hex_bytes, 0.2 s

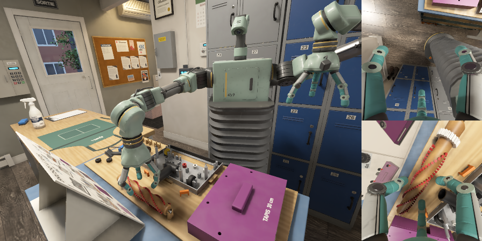R -161 378 456, 0 100 0, 63 0 78, 66, tips 0 -41 147, 35 21 146, -36 21 147. L 450 158 570, 0 100 0, -100 0 4, 142, tips 0 82 147, 71 -41 147, -71 -41 147. Base. Camera 445, -2 34 94, 100 7 0

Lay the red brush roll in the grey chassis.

8017FE89380080080088F800800800800800800800800800800800800800800800000800800800800800800800800800800800800
